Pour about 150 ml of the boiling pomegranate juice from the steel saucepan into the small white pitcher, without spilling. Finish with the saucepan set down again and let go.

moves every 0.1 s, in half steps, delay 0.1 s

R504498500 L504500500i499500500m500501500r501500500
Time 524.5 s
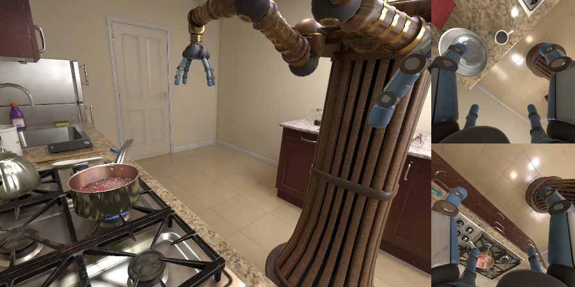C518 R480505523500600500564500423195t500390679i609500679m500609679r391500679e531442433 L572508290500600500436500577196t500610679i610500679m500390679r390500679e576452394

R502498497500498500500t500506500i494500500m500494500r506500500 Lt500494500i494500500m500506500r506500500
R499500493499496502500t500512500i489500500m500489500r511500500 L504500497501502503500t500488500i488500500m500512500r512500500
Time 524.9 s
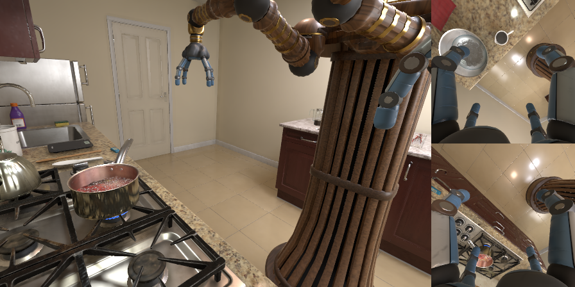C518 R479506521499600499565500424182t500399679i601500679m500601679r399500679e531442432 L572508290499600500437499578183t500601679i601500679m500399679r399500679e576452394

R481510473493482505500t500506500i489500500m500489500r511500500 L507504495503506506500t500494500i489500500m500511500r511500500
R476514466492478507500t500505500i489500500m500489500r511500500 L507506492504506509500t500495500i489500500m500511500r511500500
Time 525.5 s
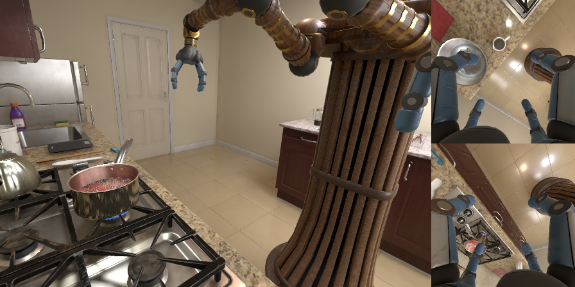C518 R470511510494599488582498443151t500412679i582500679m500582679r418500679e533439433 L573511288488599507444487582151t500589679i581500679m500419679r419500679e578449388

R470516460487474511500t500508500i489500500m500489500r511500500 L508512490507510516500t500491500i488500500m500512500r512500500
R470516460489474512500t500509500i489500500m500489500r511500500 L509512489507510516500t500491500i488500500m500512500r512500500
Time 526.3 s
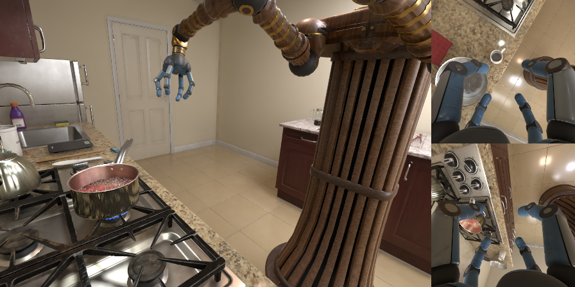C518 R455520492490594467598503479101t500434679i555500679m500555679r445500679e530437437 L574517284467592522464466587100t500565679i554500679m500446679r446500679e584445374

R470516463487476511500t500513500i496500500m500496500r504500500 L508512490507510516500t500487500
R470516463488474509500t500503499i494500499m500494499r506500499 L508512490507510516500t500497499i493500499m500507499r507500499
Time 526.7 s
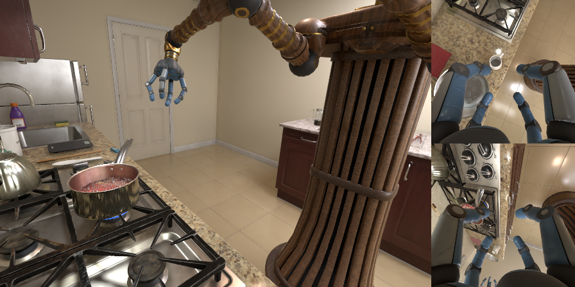C518 R448524482492590457600508499084t500446679i549500679m500549679r451500679e526438440 L575519282459586530476458587083t500554679i548500679m500452679r452500679e588446365

R470518460488476509500t500509498i491500497m500491497r509500497 L508514490509510517500t500490498i492500497m500508497r508500497
R470518460490476510500t500499502i509500503m500509503r491500503 L508512490507510516500t500501502i510500503m500490503r490500503e525508455
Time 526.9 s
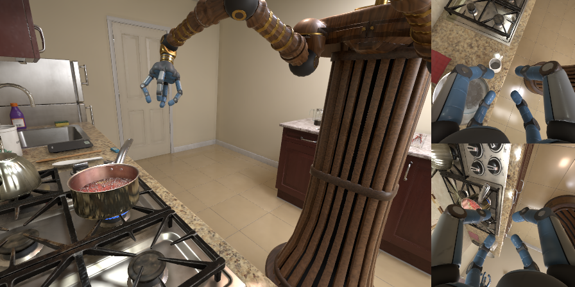C518 R444526478494587452599512508071t500451678i542500677m500542677r458500677e524439442 L575521282455582535482453587071t500549678i541500677m500459677r459500677e590447360

R470518463487476511500 L508512490507510516500e531502453
R470518463487476511500r492500502 L508512490506510517500e535498449
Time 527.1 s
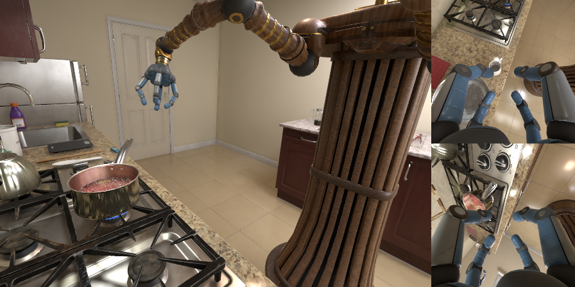C518 R441528473496585448597516517072t500452678i544500677m500544677r456500678e522441444 L575522280452579539488450586071t500547678i544500677m500456677r456500677e593447356

R470518463488474509500 L508512490506510517500e534504451
R469516462488474509500 L508510490507510516500e532514451
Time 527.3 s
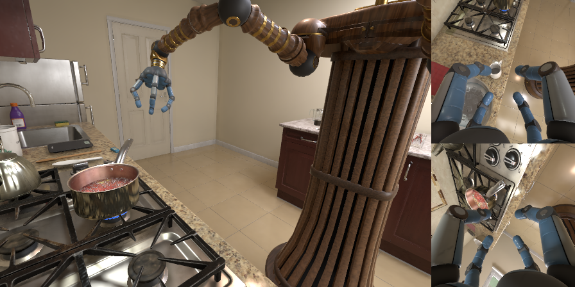C518 R437530468498583444594520526078t500450679i549500679m500549679r451500679e519443446 L575524279449574543495447585079t500549679i549500679m500451679r451500679e596447351

R469518462488476509500 L508514490507510516500r499500500
R469518462488476509500 L506516490507510516500e532528451
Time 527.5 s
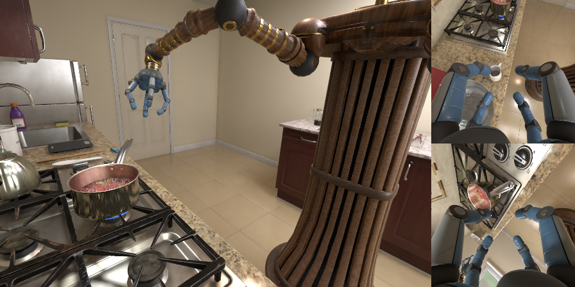C518 R433532464502580440591524535079t500450679i549500679m500549679r450500679e516446449 L576525278447570547502445583079t500549679i549500679m500451679r451500679e600447346

R469518462488476509500 L503518490509510517500e542520445
R469518462488476509500 L502518488509510517500e545524445
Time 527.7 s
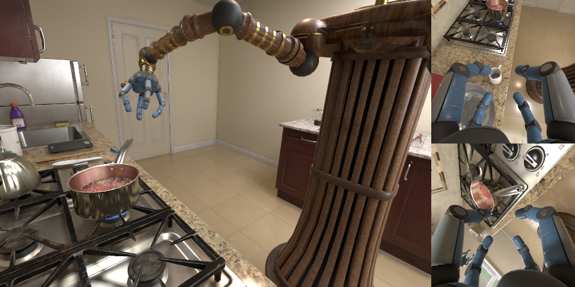C518 R430535459505577437586528542079t500450679i549500679m500549679r450500679e513449452 L576527277445565552508442581079t500550679i549500679m500451679r450500679e603450342

R470520460487476511500 L502522485507510516500e541538447
R470528456487476511500 L496530482507508516500
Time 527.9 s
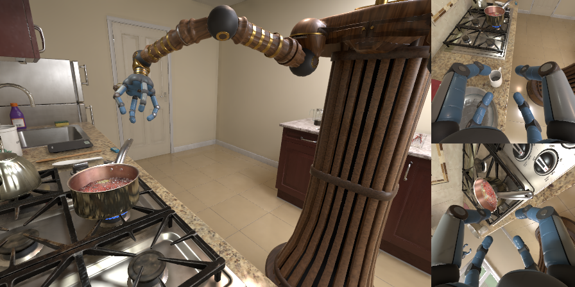C518 R426537454509575434581533549079t500450679i549500679m500549679r450500679e510453455 L576529276443560556515440579079t500550679i549500679m500451679r450500679e607451336

R470536451488476509500 L490536476506508515500
R472544448488478509500 L487542474505508512500
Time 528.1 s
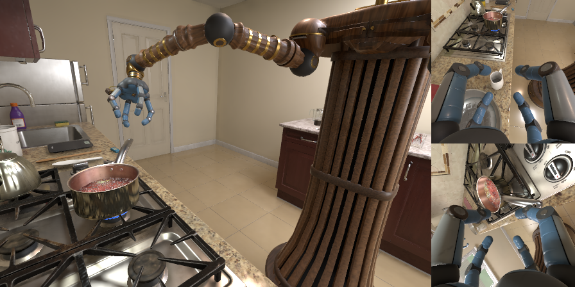C518 R423540449513572432574538555079t500450679i549500679m500549679r450500679e507458459 L575532274442555560521439576079t500550679i549500679m500451679r450500679e611456331

R479552447491482509500 L485540478504504509500
R487558449493488505500 L486536481502500508500
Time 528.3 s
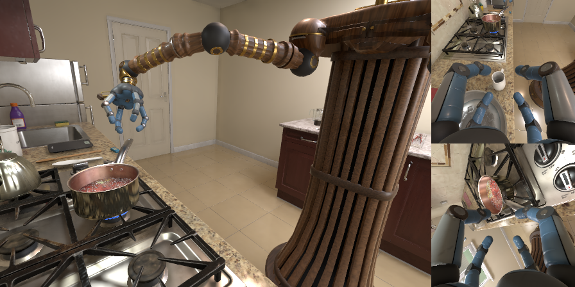C518 R419546443517570431568542560079t500450679i549500679m500549679r450500679e504464463 L573537271442552563526438574079t500550679i549500679m500451679r450500679e616463326

R495556456495492504500 L489526487
R501548466 L491520491
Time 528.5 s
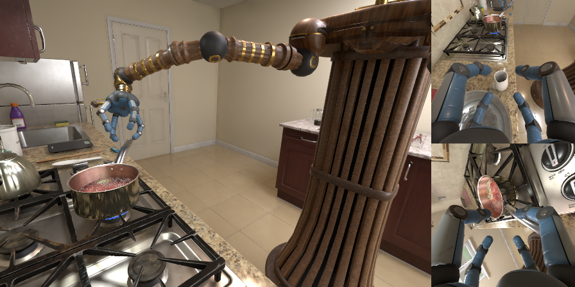C518 R418552437520569430564544562079t500450679i549500679m500549679r450500679e503471465 L571541268441550564528438574079t500550679i549500679m500451679r450500679e619469323

R505534475 L492514493
R505524487499502502500 L497512496
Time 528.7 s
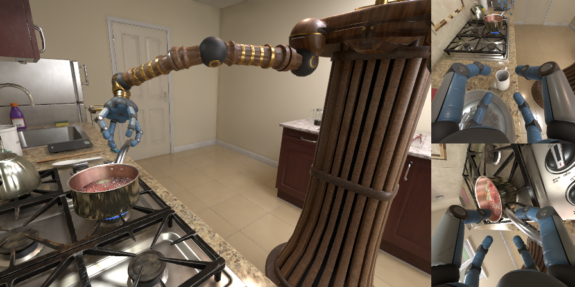C518 R418557433520568430563545563079t500450679i549500679m500549679r450500679e502475465 L570543267441550564528439574079t500550679i549500679m500451679r450500679e620472321

R504512493 L499504497500500500500
hold
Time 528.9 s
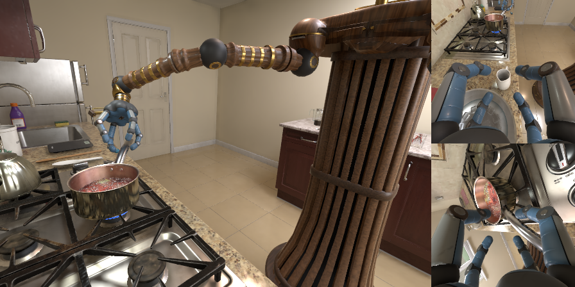C518 R418559432520568430563546562079t500450679i549500679m500549679r450500679e502477465 L569544266441550564528438574079t500550679i549500679m500451679r450500679e621474321

L503500504
hold
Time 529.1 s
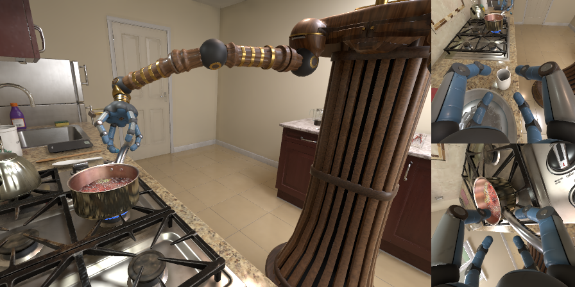C518 R418560432520568430563546562079t500450679i549500679m500549679r450500679e503478465 L569544266441550564528438574079t500550679i549500679m500451679r450500679e622475320

hold
hold
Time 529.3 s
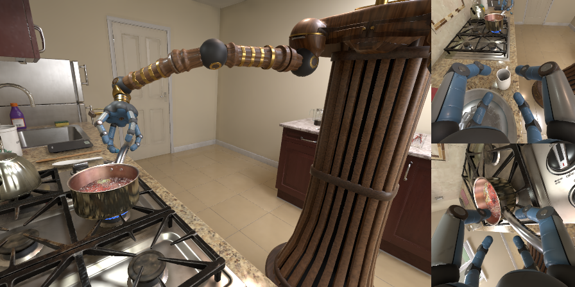C518 R418560432519568430563546562079t500450679i549500679m500549679r450500679e503477465 L569544266441550564528438574079t500550679i549500679m500451679r450500679e622475320

R505498503
R507496504 L504496505
L506496506
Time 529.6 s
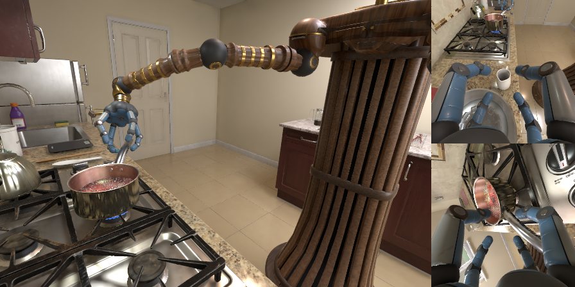C518 R418560432519568430563546562079t500450679i549500679m500549679r450500679e503477464 L569544266441550564528438574079t500550679i549500679m500451679r450500679e622475320

hold
hold
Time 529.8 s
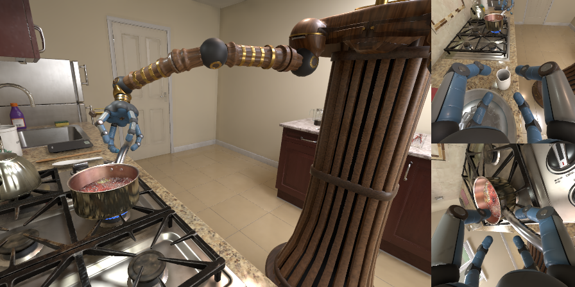C518 R419559432519568430564546562079t500450679i549500679m500549679r450500679e503477464 L569544267441550564528439574079t500550679i549500679m500451679r450500679e621474321

hold
R503506502t500505500i495500500m500495500r505500500
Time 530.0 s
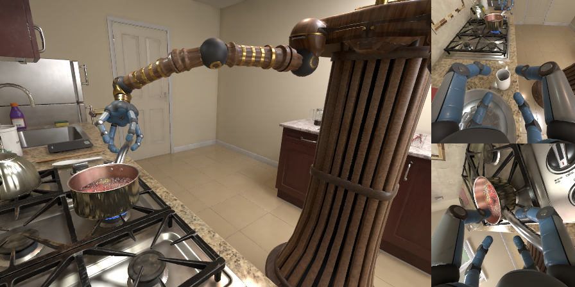C518 R419559432519568430563546562079t500450679i549500679m500549679r450500679e503477464 L569544267441550564528438574079t500550679i549500679m500451679r450500679e621474321

R503516499
R505528496t500505500i494500500m500494500r505500500
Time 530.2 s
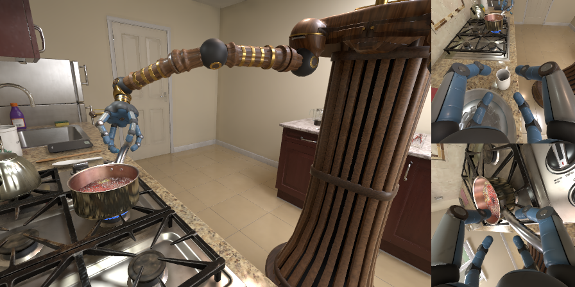C518 R419561432519568430563546562075t500453679i547500679m500547679r452500679e503477464 L569544267441550564528438574079t500550679i549500679m500451679r450500679e621474321

R505538491t500505500i494500500m500494500r505500500
R504542489t500505500i495500500m500495500r505500500
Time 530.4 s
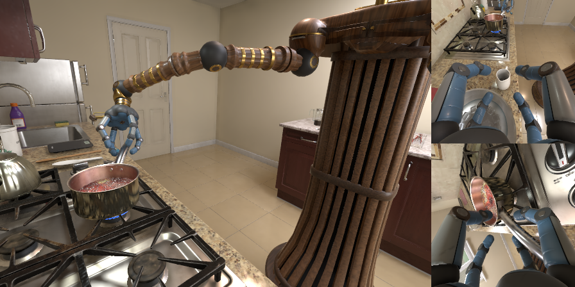C518 R419564431520568430563546562069t500455679i544500679m500544679r455500679e503480465 L569544267441550564528438574079t500550679i549500679m500451679r450500679e621474321

R506540490t500505500i494500500m500494500r505500500
R505532491t500505500i494500500m500494500r505500500
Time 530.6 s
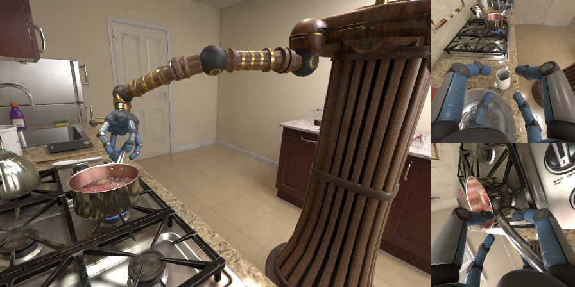C518 R419569430520568430563546562062t500459679i541500679m500541679r458500679e502483465 L569544267441550564528438574079t500550679i549500679m500451679r450500679e621474321

R505524491t500505500i494500500m500494500r505500500 L503498504
R505516496t500505500i494500500m500494500r505500500
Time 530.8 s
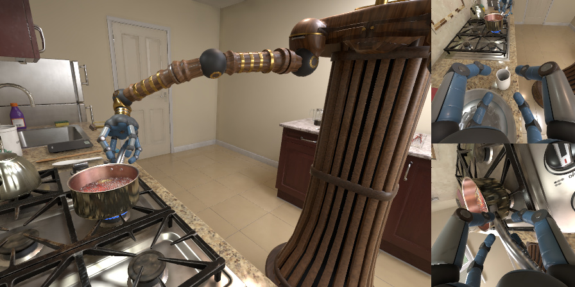C518 R419573429520568430563546562056t500462679i537500679m500537679r461500679e502486466 L569544267441550564528438574079t500550679i549500679m500451679r450500679e621474321

R504508497t500505500i494500500m500494500r505500500
Rt500505500i494500500m500494500r505500500
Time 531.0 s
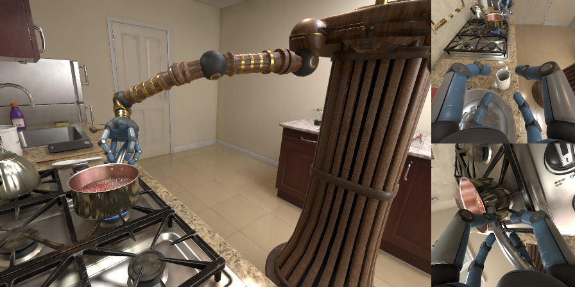C518 R419575428520568430563546562049t500465679i534500679m500534679r464500679e502487466 L569544267441550564528438574079t500550679i549500679m500451679r450500679e621474321

R503500502t500505500i494500500m500494500r505500500
Rt500505500i494500500m500494500r505500500
